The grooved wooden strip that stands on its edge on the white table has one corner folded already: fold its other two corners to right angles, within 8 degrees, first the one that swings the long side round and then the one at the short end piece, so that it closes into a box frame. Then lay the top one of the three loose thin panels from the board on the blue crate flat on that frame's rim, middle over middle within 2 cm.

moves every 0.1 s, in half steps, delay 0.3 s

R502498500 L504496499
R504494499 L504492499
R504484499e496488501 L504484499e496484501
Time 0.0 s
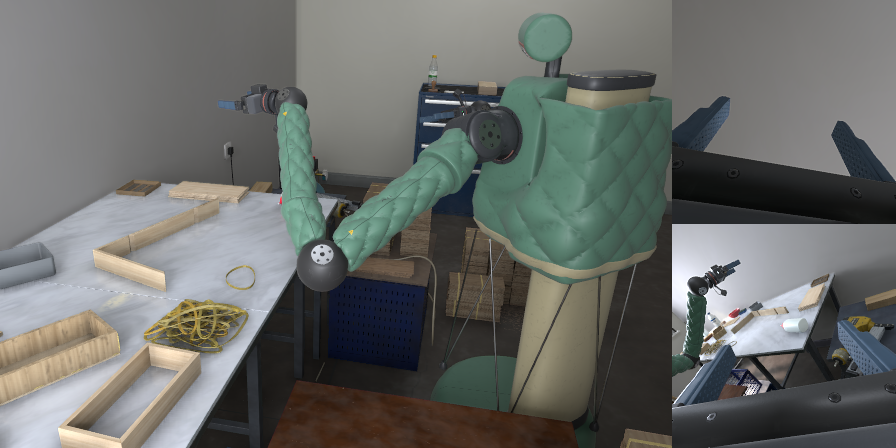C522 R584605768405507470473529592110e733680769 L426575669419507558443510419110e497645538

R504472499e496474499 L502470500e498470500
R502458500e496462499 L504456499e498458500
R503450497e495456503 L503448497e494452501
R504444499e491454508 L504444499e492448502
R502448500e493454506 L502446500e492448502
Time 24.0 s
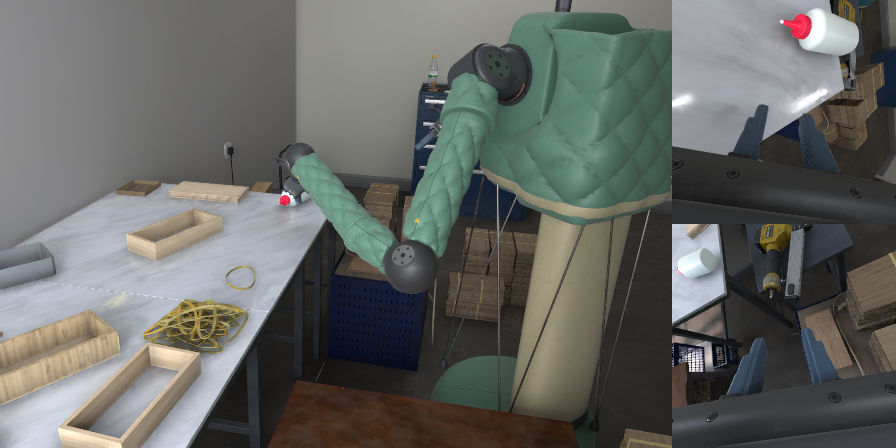C522 R577638768431572500527526593030e731645765 L483649666503572569561444556035e550640526

R496574499503512477492 L601540532518502480500
R498574498503514477500 L593548533519502482500
R498574498504514479485 L588556536519502482500e584538527
R498574498504514479500 L580562538518500480500e579540534
R498572498504514479500 L572568542518500480500e573538537
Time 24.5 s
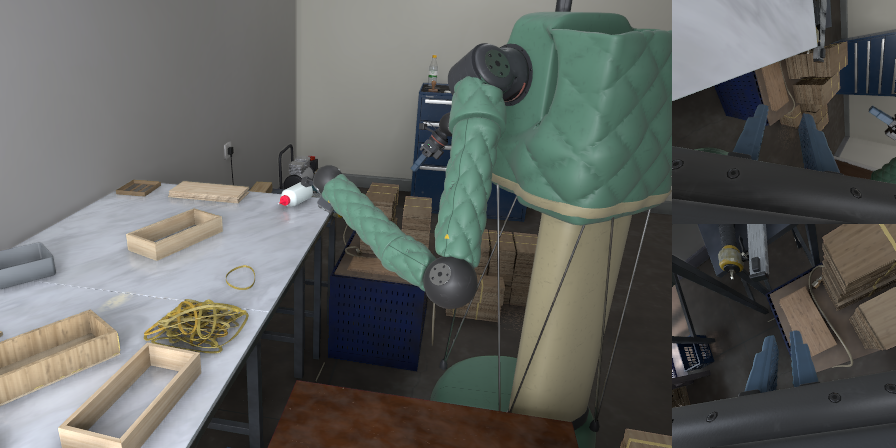C522 R575658768447584510543516589015e724650762 L509659674516557581550425543035e572649528

R498572498504512479500 L565574543517500482500e566534539
R498572498504512481500 L561576544515500484500e563532544
R496574499503510483500 L556580543515498484500e560534549
R496572499501506487500 L550580544515498484500e554534552
R494572501 L549584547513496485500
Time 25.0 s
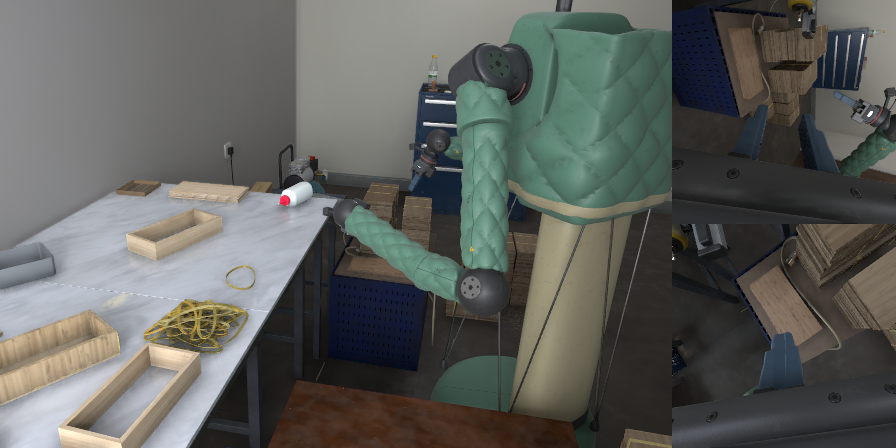C522 R574678768466592518555504584000e715654758 L528678685524540588536412531035e592658537

R494572501502502498500 L545584548513496485500
R494572501 L541586548513494485500
R494572501 L537586547514494487500
R494574499 L537588547514494487500e547530576
R494574499 L535586548512492487500e543530579
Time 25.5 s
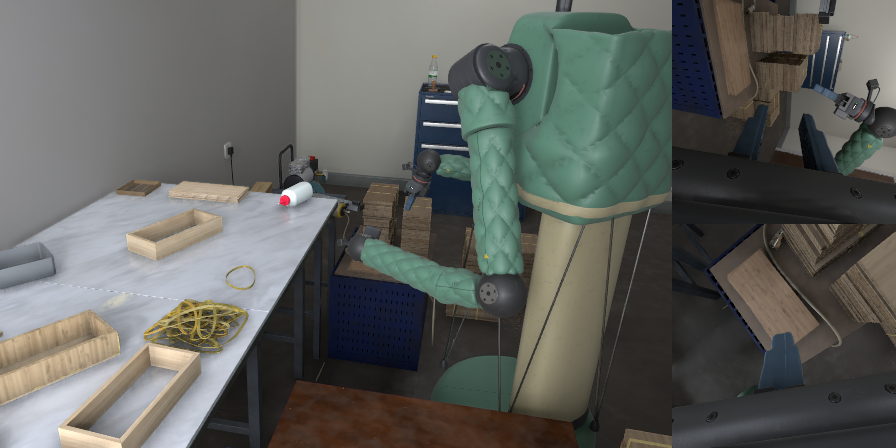C522 R572698768472594520558500582000e712658753 L540701697525525593522404519035e606666552

R492572502 L533586548512492487500e538528580
R492574502 L531590549512492487500e532526583
R492572502 L527588549510492488500
R494570499 L525590550510492488500
R494564499 L523592550508492490500e484522569
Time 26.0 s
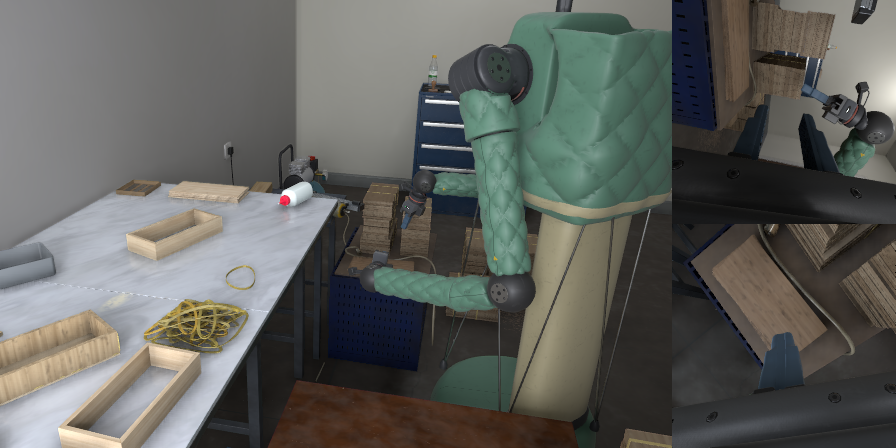C522 R570718768472594520558500582000e710662748 L548725710521510597510401508035e617674572

R492554500 L518590547507492492500e473520563
R494538501 L513584540505494495500e468518560
R498522498 L512572536505496495500e472516561
R500508500 L505550525e477512544
L506532517e486508532
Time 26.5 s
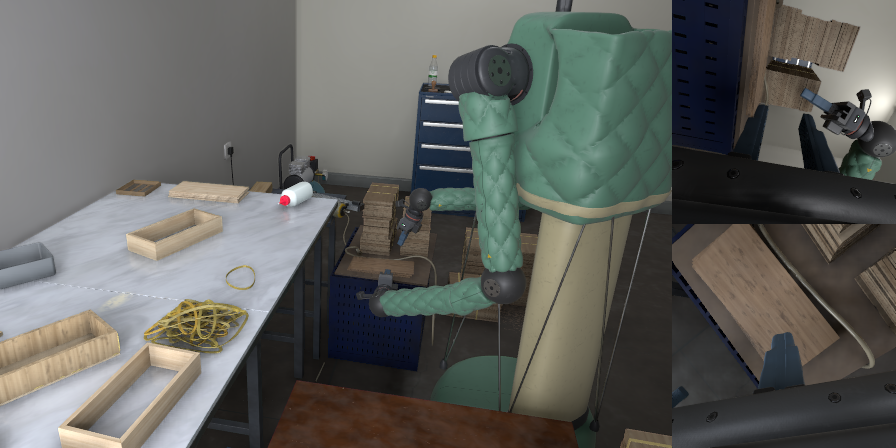C522 R568734769472594520558500582000e707664745 L554748723515501599501400501035e616679591

L501514506e491502516
Le495500507
hold
hold
hold
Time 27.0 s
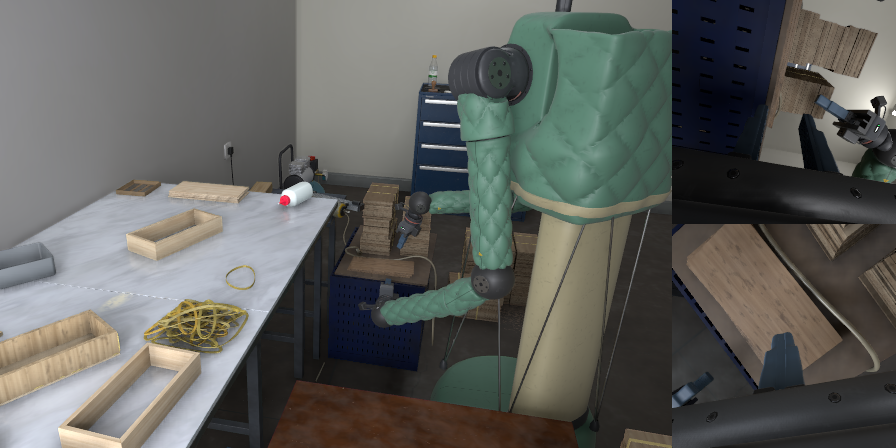C522 R568735769472594520558500582000e707664744 L555757727515500599500400500035e613680598

hold
R500494498 L498500498
L496500499
hold
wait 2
R495504505
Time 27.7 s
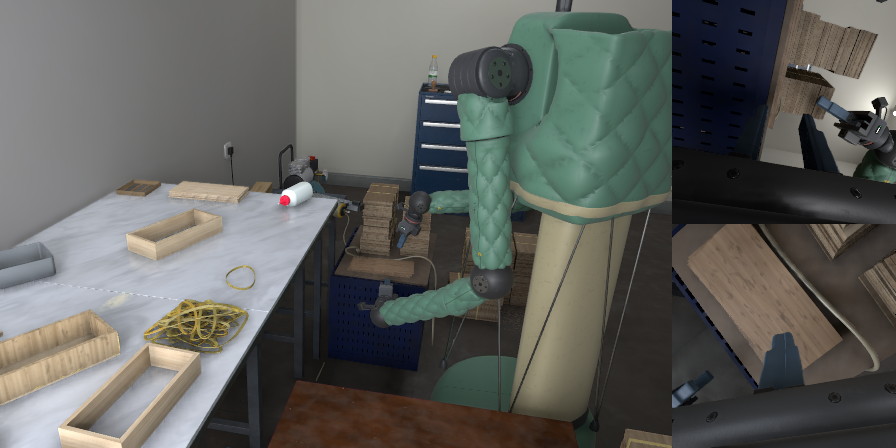C522 R568735769472594520558500582000e707665744 L554757727515500599500400500035e612680598

R489514515
R477526527500502500500
R467538538
R460548543500502500500
R464552541500502500500
R472546533
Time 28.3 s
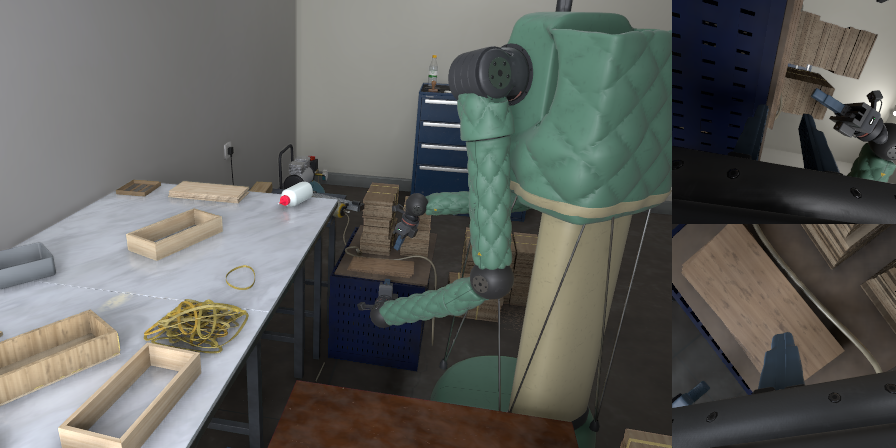C522 R563741774472594520558500581000e700665745 L554757727515500599500400500035e612680598

R478538521
R488524511
R493514506
R498506502
hold
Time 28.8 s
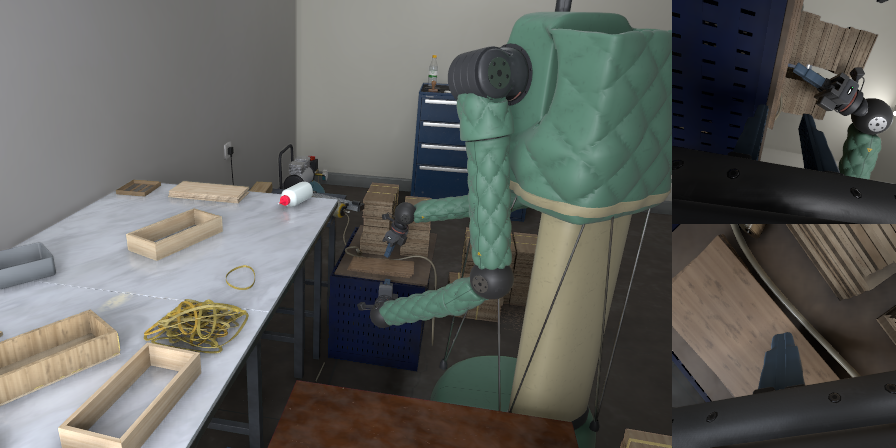C522 R556753781473594520559500581000e689664745 L554757727515500599500400500035e612680598

hold
hold
R500500500
R500504500
R500506500
R502508498
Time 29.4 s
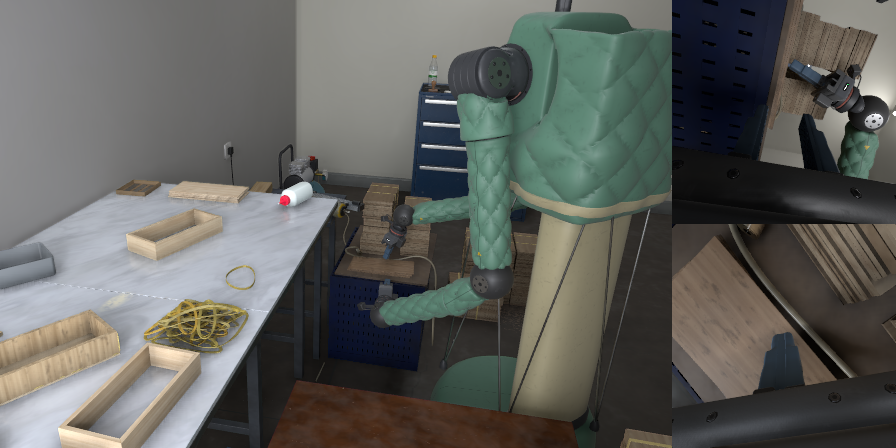C522 R556754782473594520559500581000e688665744 L554757727515500599500400500035e612680598

R502508498
R500510498
R500508500
R502496500
R502496500
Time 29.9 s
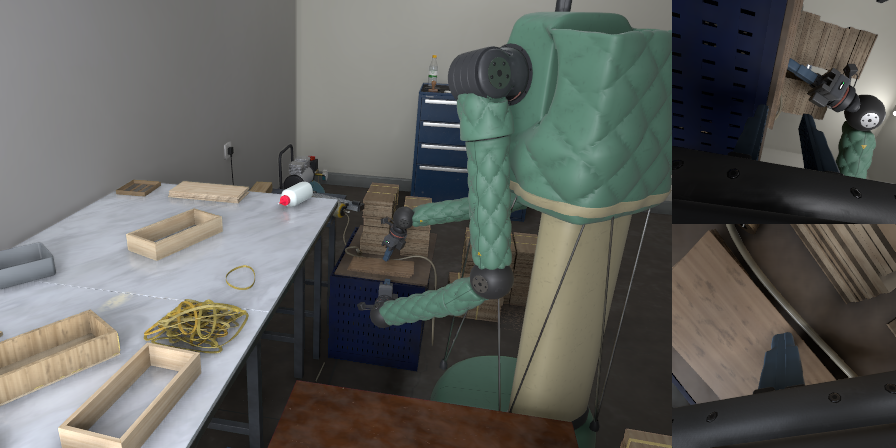C522 R556756782473594520559500581000e687665744 L554757727515500599500400500035e612680598

hold
hold
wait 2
R500498498
R499498496
R502500489
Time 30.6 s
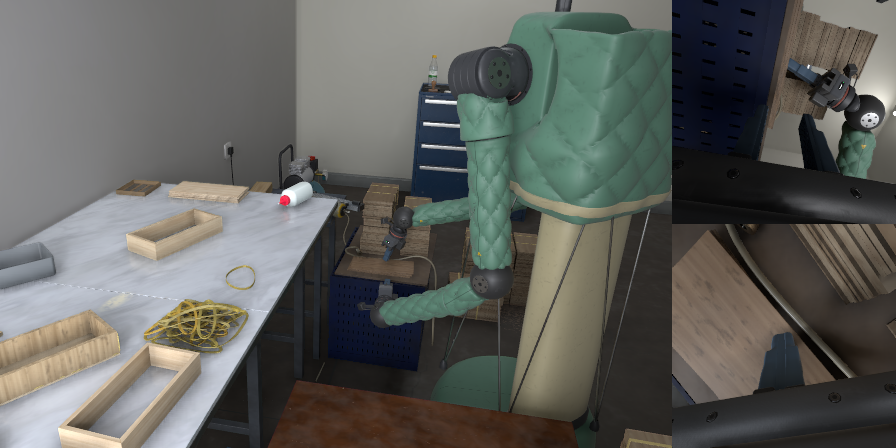C522 R556756782473594520559500581000e687665744 L554757727515500599500400500035e612680598

R504500481
R510500469
R512502459
R513502448
R515502444
R516502441e519508486
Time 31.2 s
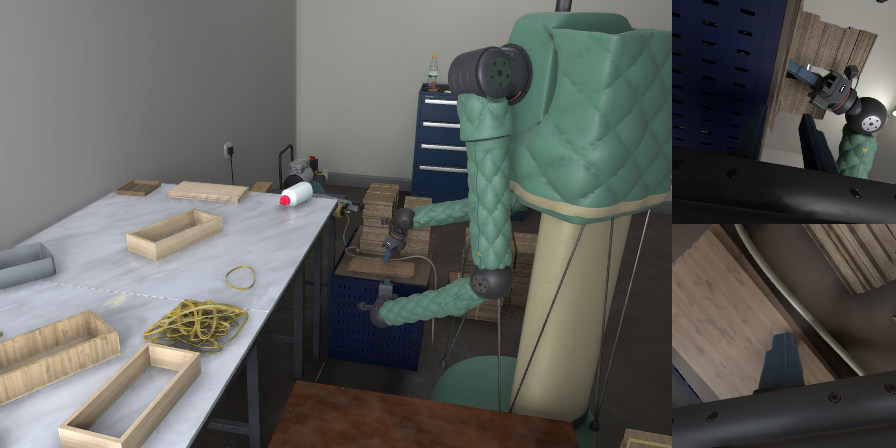C522 R557756777472594520559500581000e690666742 L554757727515500599500400500035e612680598

R515502444e517498504
R514502450e512490518
R513502456e509488523
R509502465500500500500e504490518
R508502478e501494512
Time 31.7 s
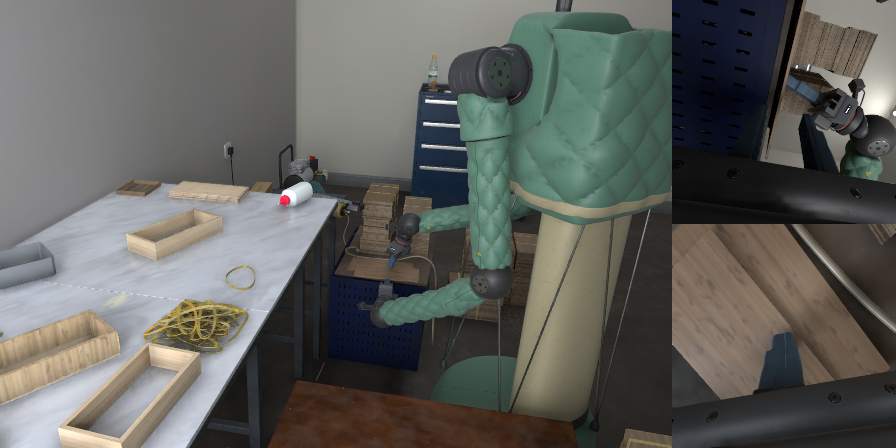C522 R560756763472594520559500581000e695667740 L554757727515500599500400500035e612680598

Re497496507
hold
hold
L501498506
L503498516500500500495
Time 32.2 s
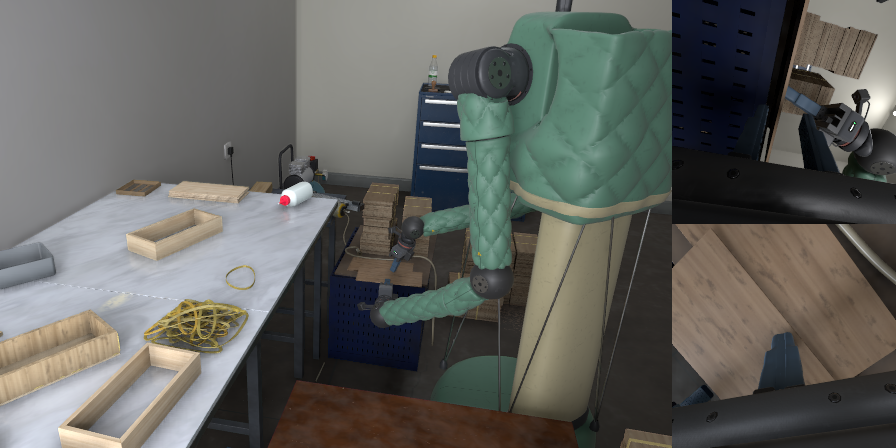C522 R561756757472594521559500581000e696666743 L554757727515500599500400500035e612680598

L504500528500502500500
L506500536500502500491
L506498540
L508498539
L506500527
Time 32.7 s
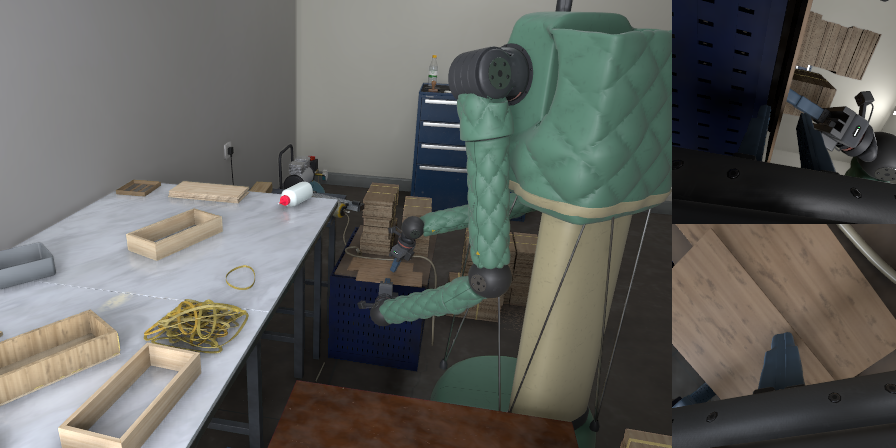C522 R561756757472594520559500581000e696666743 L555757732515500599500400500026e611681602

L504498518
hold
hold
L500498498500500502474
hold
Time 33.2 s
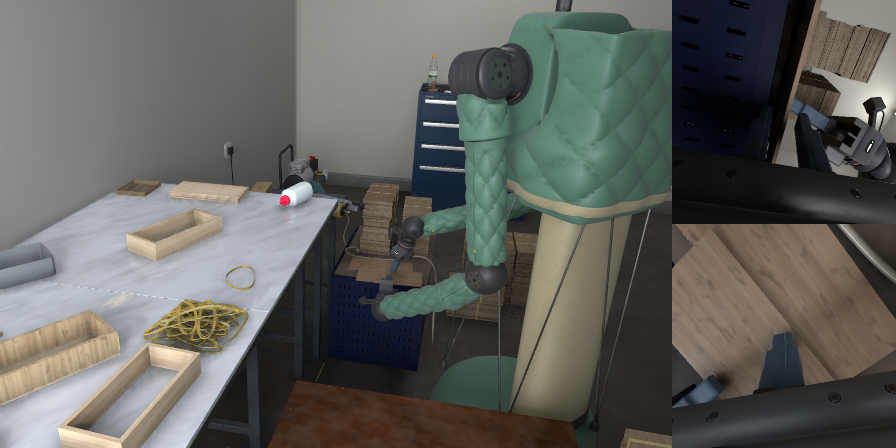C522 R561756757472594520559500581000e696666743 L556757739516500599500400500026e610681606

L500496500500500500500
hold
hold
hold
hold
